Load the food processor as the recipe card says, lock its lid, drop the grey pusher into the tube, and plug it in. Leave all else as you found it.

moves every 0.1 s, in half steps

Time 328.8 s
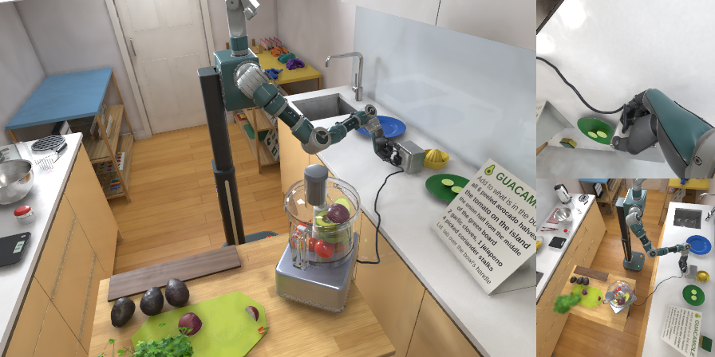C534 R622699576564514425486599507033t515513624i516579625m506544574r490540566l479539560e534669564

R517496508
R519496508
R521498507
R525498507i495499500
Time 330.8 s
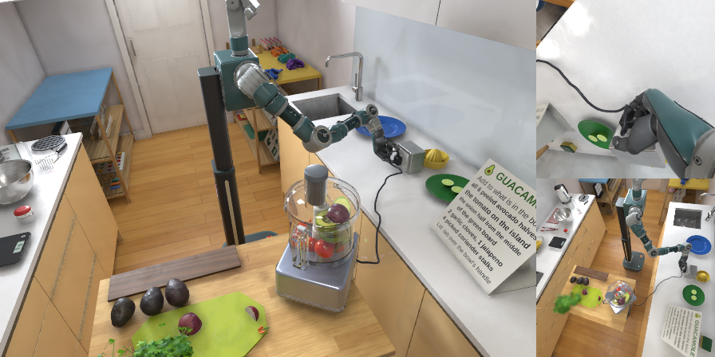C534 R621700578562516423482598506034t515514624i513581626m506544574r490540566l479539560e535669567

R466496538i495501499
R482494518i500498500
Ri502497500
Ri502497500
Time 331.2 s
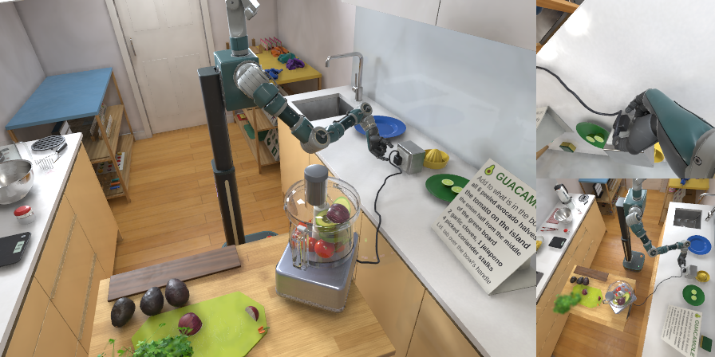C534 R617700582562516423483598506034t515513624i513581626m506544574r490540566l479539560e534671568

hold
Ri501499500
R500496500500498498500
R509492495501488494500
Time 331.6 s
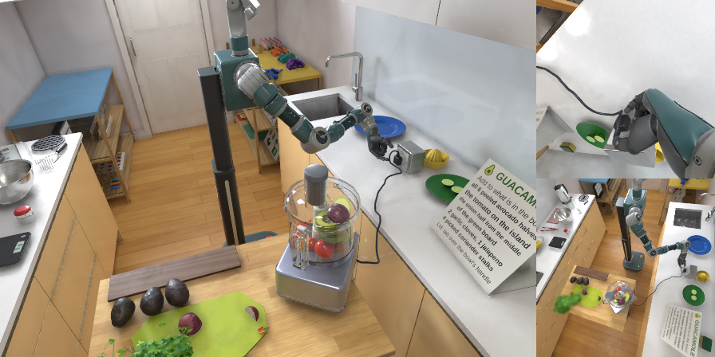C534 R617700582562515423483598506033t515513624i515580626m506544574r490540566l479539560e534671567

R516492484503480492500
R515492474503474494500
R508494469502472498500
R501496478500470500500
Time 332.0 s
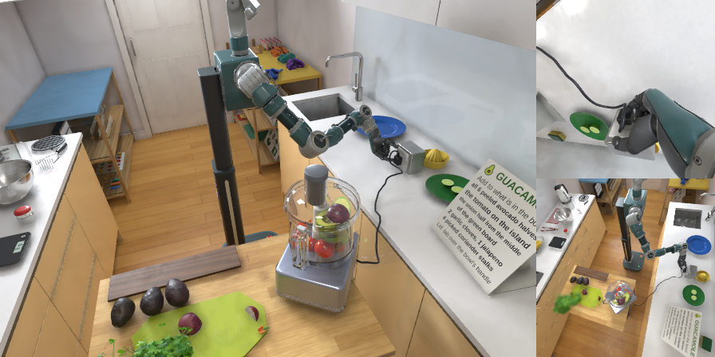C534 R621698577575514436486599505033t515513624i515580626m506544574r490540566l479539560e530671557

R499498488500470500500
R497498492500474500500
R497498494500480500500
R498498496
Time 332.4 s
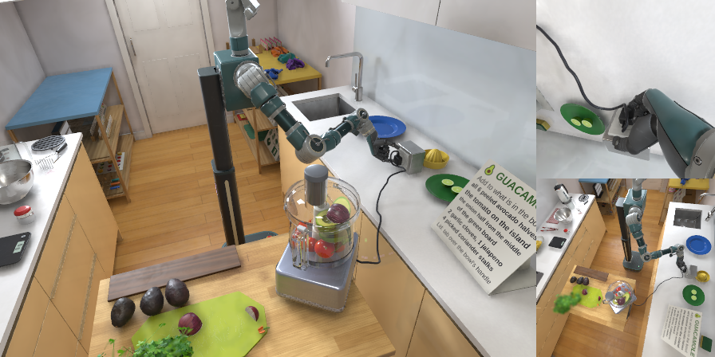C534 R621698576585515450485599503033t515513624i515580626m506544574r490540566l479539560e527670547

R498498498498496498500
hold
R498498500500500500500
hold
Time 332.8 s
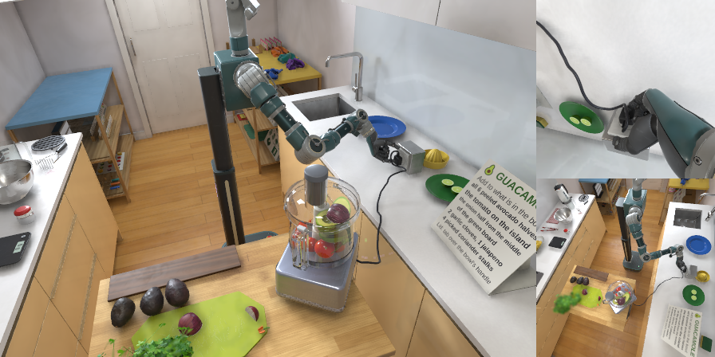C534 R621698576587514453485599502033t515513624i515580626m506544574r490540566l479539560e526669546

R498498500
hold
R502498502
R506498503
R511498505
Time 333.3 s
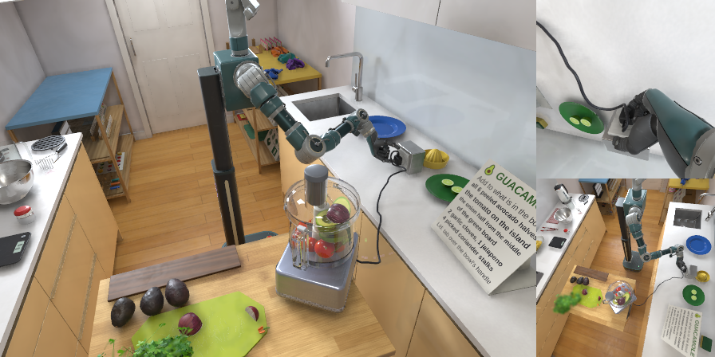C534 R622698576587515453485599502033t515513624i515580625m506544574r490540566l479539560e527669547

R515498504
R519498506
R523498505i498499500
R525498505
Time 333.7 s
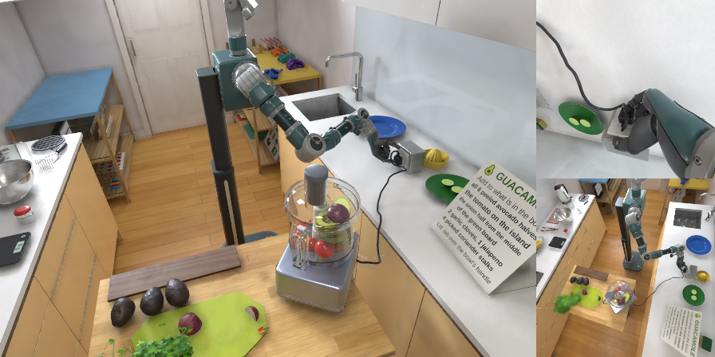C534 R622698576586516452483599502033t515513624i517580625m506544574r490540566l479539560e528669549

R529498506
R533498506
R535498508
R539498507i495499500
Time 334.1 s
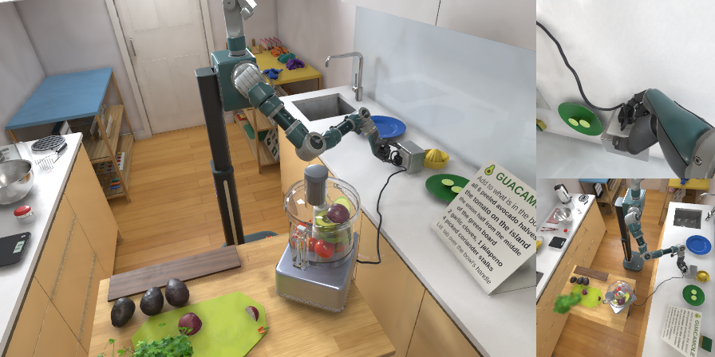C534 R623698576586517451481598502033t515513624i519580625m506544574r490540566l479539560e529669550

R543500509i494499500
R506506503500500500500i492499501 B500500500
hold
hold
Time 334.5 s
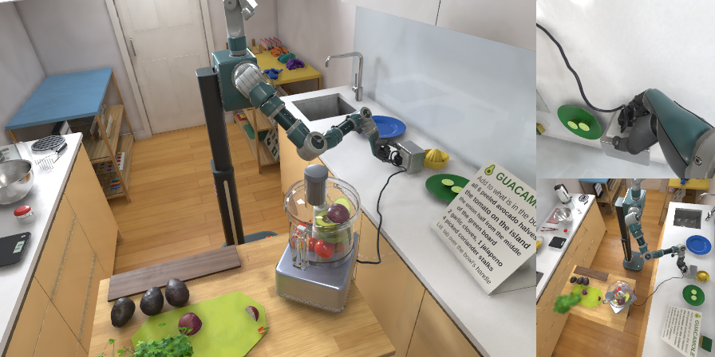C534 R622700576584520450477597501031t515513624i516575625m506544574r490540566l479539560e530669551

Ri494504500
R513496506501498494500i494504500
R513498508i495504500
Ri495504499
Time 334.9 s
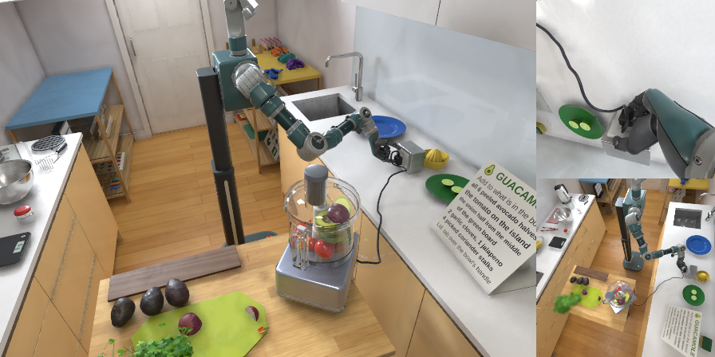C534 R622699576585519450478598501032t515514624i514578626m506544574r490540566l479539560e530669550

hold
R513498508i496504499
R515496510i496504500
R518496512i496504500
R520496514
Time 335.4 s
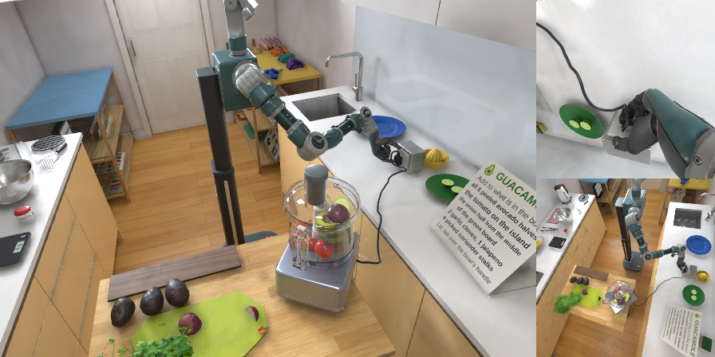C534 R623699576584519450478598501033t515514624i514580625m506544574r490540566l479539560e530668551

R524496513
hold
hold
R519500510i495499500
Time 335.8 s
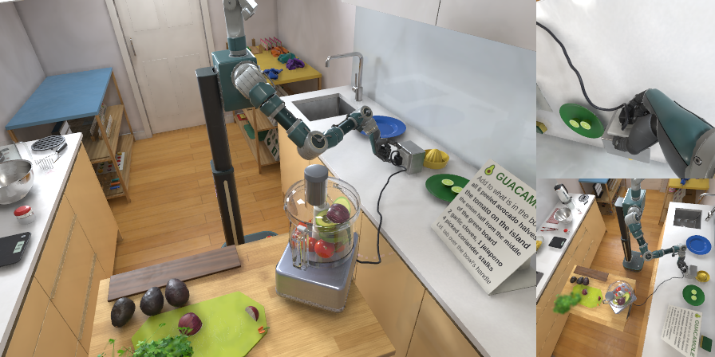C534 R623698576584520450477597501034t515514624i516582625m506544574r490540566l479539560e531668552

R509500507
R498500502i495498500
R490500501i495498500
R486496502
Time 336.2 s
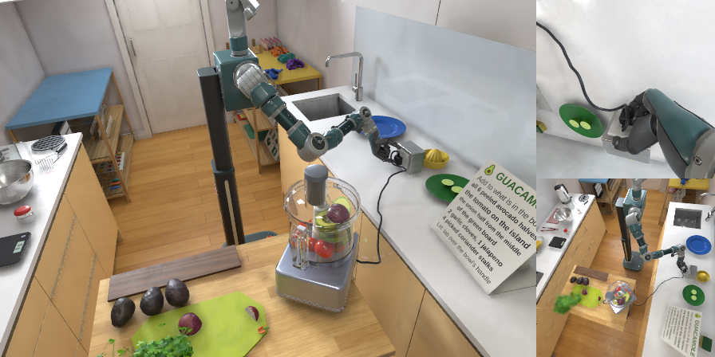C534 R622698576585519451479598501034t515514624i513581626m506544574r490540566l479539560e529668549

R488492503
R492490501i498498500
R494492499i499497500
hold
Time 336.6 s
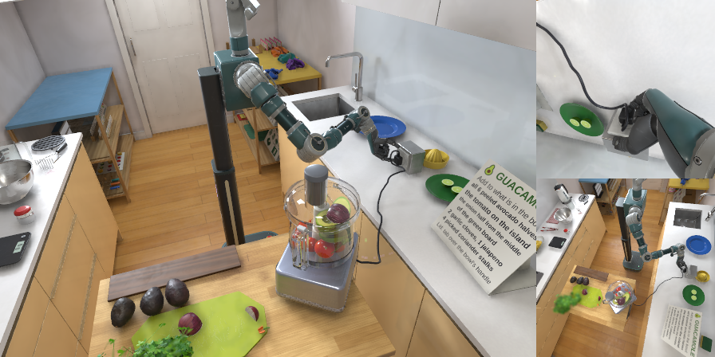C534 R621697576585518451480598502034t515514624i513582626m506544574r490540566l479539560e528669548

Ri500496499
hold
hold
R498496498501498494500i501497500
R499492496503496490500
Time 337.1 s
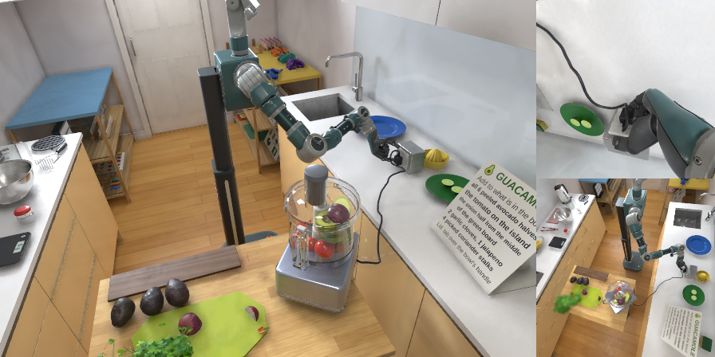C534 R621697576586517452482598502033t515514624i513580625m506544574r490540566l479539560e527669547

R502492498501498492500
R506494501
R509496505i502498500
R511496505
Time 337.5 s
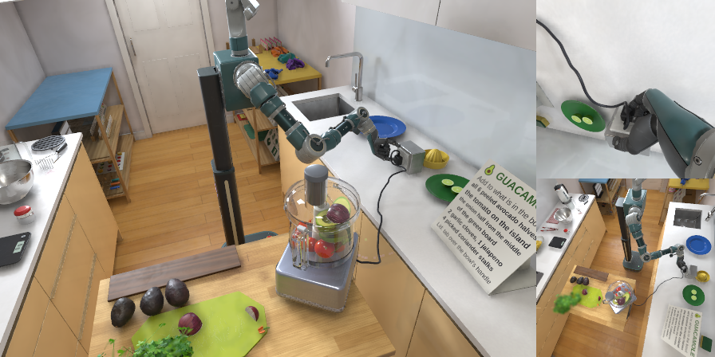C534 R622696575587515452485599503033t515513624i515580625m506544574r490540566l479539560e527668547

R515498504
R517498504
R521496503i499498501
R525496505499498496500i498498501
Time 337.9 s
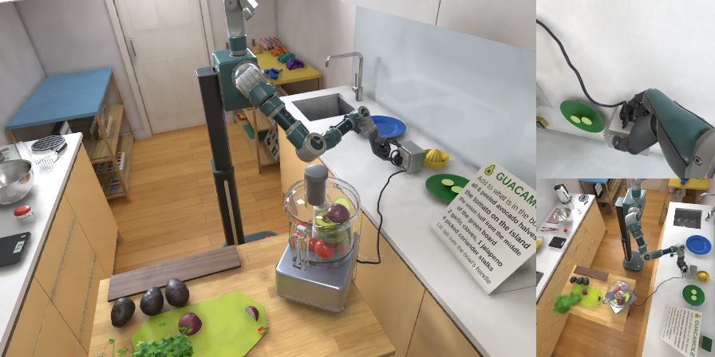C534 R622696576586516452483599503033t515513624i517580625m506544574r490540566l479539560e528668548

R527496505
R533496504
R537496505
R539496505i496497501
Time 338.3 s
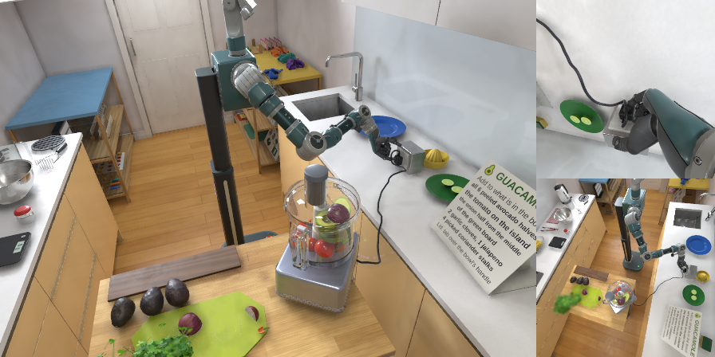C534 R623696577586517452482598502034t515514624i519581625m506544574r490540566l479539560e530668550

R543498505i495496501
R543498505i494496500
R506504501500500500500i493496500
Ri493495500
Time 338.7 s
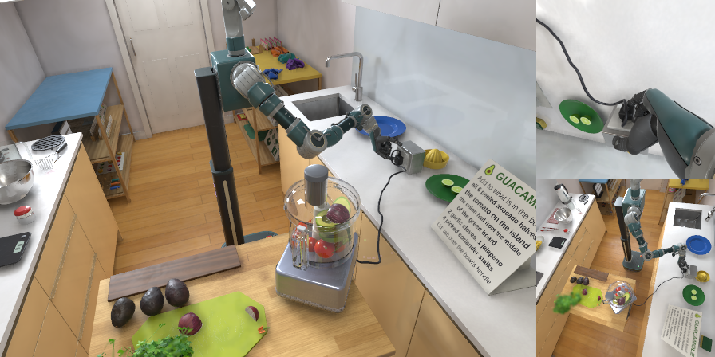C534 R624696577585519451479598502034t515514624i517581626m506544574r490540566l479539560e531667551

Ri494495500
Ri494500500
Ri494500499
hold
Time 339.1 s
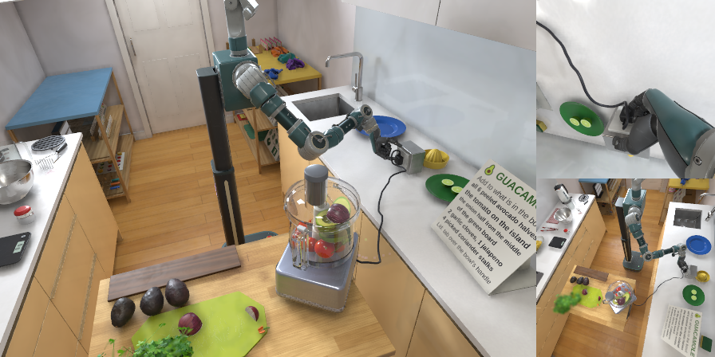C534 R623696576585519451478598502032t515514624i515578626m506544574r490540566l479539560e531668550

R509498509i495500499
R499498506
R485498508i496500499
R469498524
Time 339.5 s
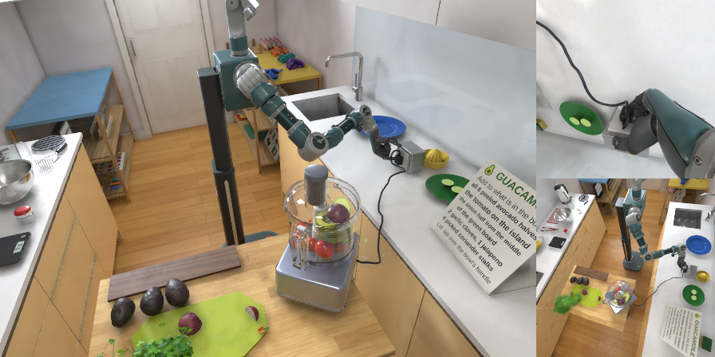C534 R623696577586518452480598502033t515514624i513579625m506544574r490540566l479539560e529668549

R452494538500496498500i498500500
R434486540500484498500i498500500
R425478531500474498500i500501500
R423468516500466498500i502500500
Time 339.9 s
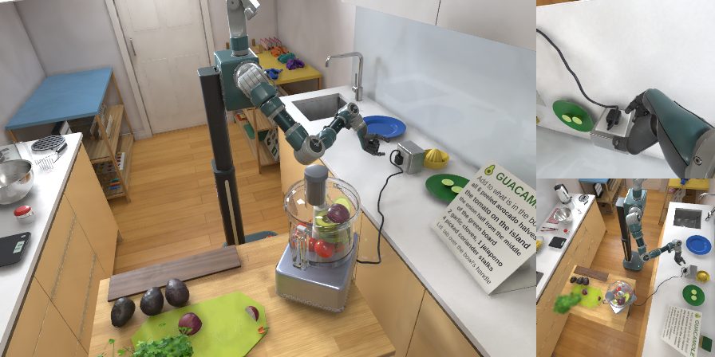C534 R610694585590518461481598500033t515514624i513580625m506544574r490540566l479539560e524670544

R428458505500460500500
R435448492498458500500
R442446485498458498500
R454452486498466498500
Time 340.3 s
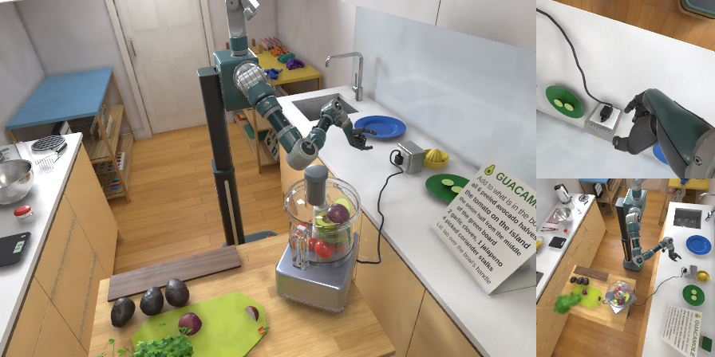C534 R597684585598517490482598494033t515514624i515580625m506544574r490540566l479539560e516662526

R465466490498476500500
R481482496500486500500
hold
hold
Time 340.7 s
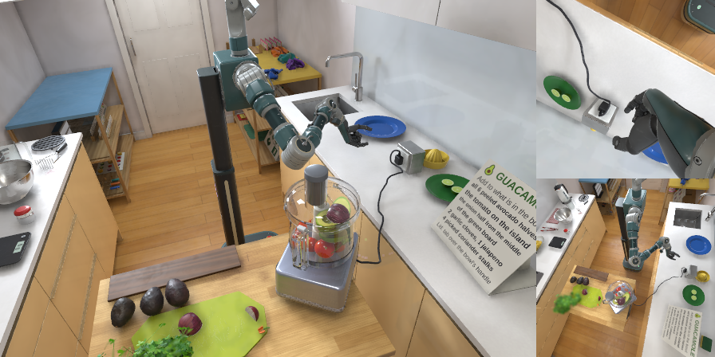C534 R592680584599517501483598491033t515514624i515580625m506544574r490540566l479539560e513655519

hold
E497499
E480495
E450489
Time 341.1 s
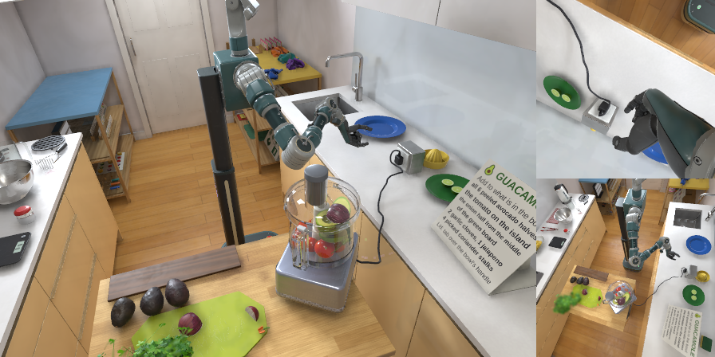C534 R592680584599517501483598491033t515514624i515580625m506544574r490540566l479539560e513655519

E416481
E389475
E374472
E377473
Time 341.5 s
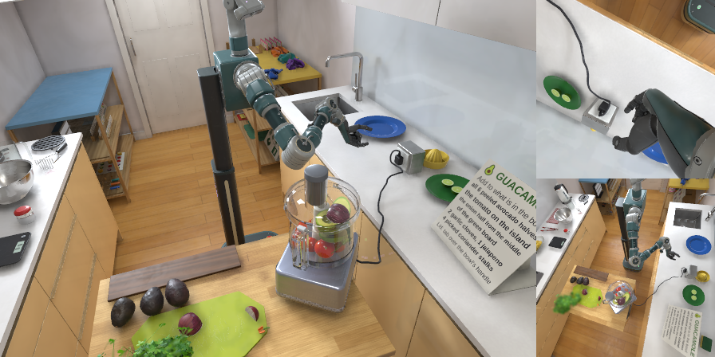C534 R592680584599517501483598491033t515514624i515580625m506544574r490540566l479539560e513655519

E395477
E428485
hold
hold
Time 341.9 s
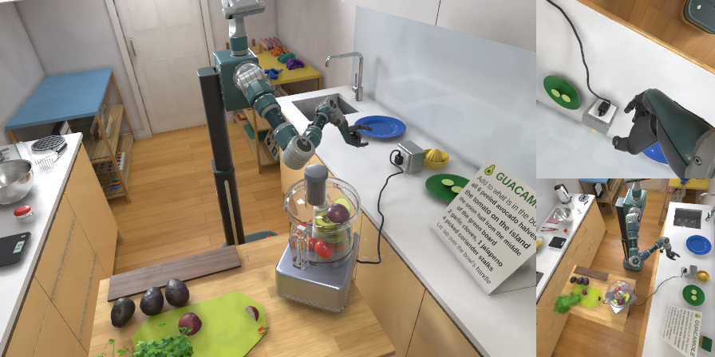C534 R592680584599517501483598491033t515514624i515580625m506544574r490540566l479539560e513655519

hold
hold
hold
hold
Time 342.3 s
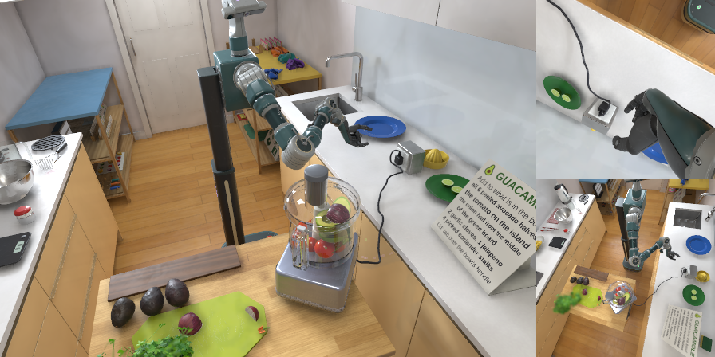C534 R592680584599517501483598491033t515514624i515580625m506544574r490540566l479539560e513655519

hold
hold
hold
hold
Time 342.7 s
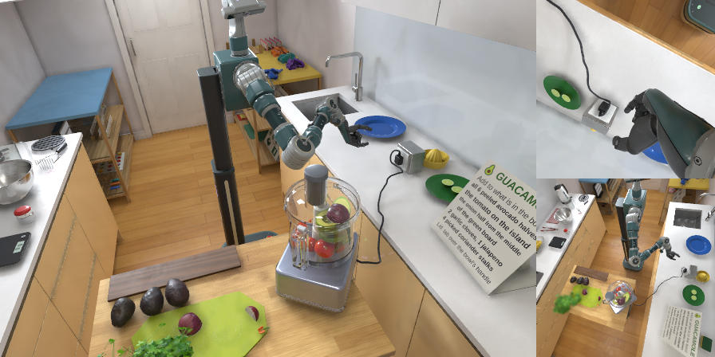C534 R592680584599517501483598491033t515514624i515580625m506544574r490540566l479539560e513655519

done
